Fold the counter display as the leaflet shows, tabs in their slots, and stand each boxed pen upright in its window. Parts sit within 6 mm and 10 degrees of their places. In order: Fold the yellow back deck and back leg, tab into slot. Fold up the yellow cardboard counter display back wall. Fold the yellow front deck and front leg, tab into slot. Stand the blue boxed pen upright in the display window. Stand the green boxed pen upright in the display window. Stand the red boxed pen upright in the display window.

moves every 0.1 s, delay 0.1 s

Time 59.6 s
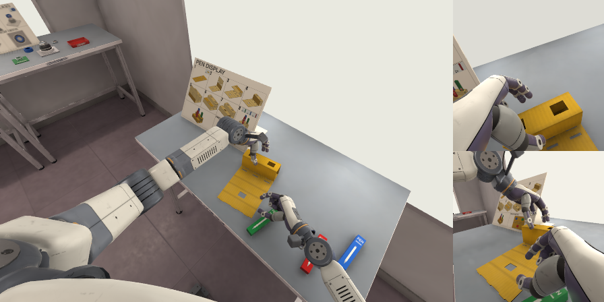C549 R528662332429557542521461589017t515525624i515569625m507544574r490541566l478539560e582632213 L531657381526595483444500417065t515493624i524413625m506413625r490460566l479461560e444611313

L500513499
L500509499
hold
hold
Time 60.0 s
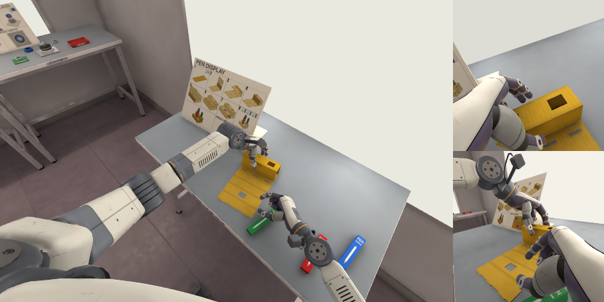C549 R528662332429557542521461589017t515525624i515569625m507544574r490541566l478539560e582632213 L531661380526595483444501417065t515493624i524413625m506413625r490460566l479461560e445612312

hold
Lt500495500i500505500m500505500
hold
Li500505500m500505500
Lt500496500i500505500m500505500
Lt500496500i500505500m500505500
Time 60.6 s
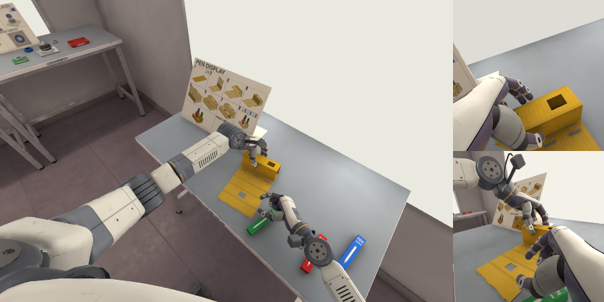C549 R528662332429557542521461589017t515525624i515569625m507544574r490541566l478539560e582632213 L531661380526595483444501417056t515489624i524418625m506418625r490460566l479461560e445612312

Lt500496500i500505500m500505500
Lt500496500i500505500m500505500
Lt500496500i500505500m500505500
Lt500496500i500505500m500505500
